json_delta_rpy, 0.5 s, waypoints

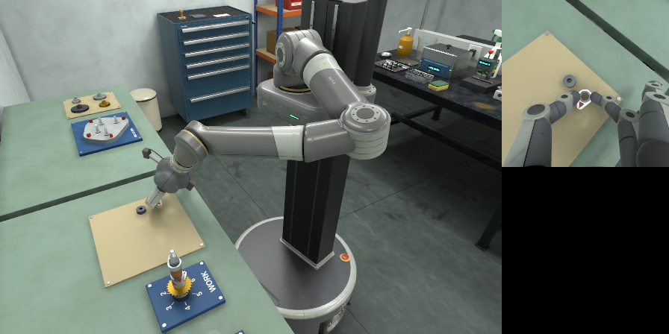R 549 -93 897, 26 -51 -82, -88 -48 2, 17, tips 0 -22 176, 30 110 169, 0 19 179, -30 110 169. Base. Camera 848 678 1551, -54 -62 -58, -75 66 -1

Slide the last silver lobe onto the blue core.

{"arm": {"position": {"x": 20.5, "y": 59.3, "z": 62.5}, "rotation": {"roll": 0.2, "pitch": 0.2, "yaw": 9.4}, "grip": 0.01, "thumb": {"thumb_x": 0.0, "thumb_y": 9.0, "thumb_z": -3.0}, "index": {"index_x": 0.0, "index_y": -0.7, "index_z": 0.2}, "middle": {"middle_x": 0.0, "middle_y": -14.2, "middle_z": -5.0}, "ring": {"ring_x": 0.0, "ring_y": 0.2, "ring_z": -0.7}}, "base": {"forward": 0.2, "left": 0.0, "turn_left": 0.0}}
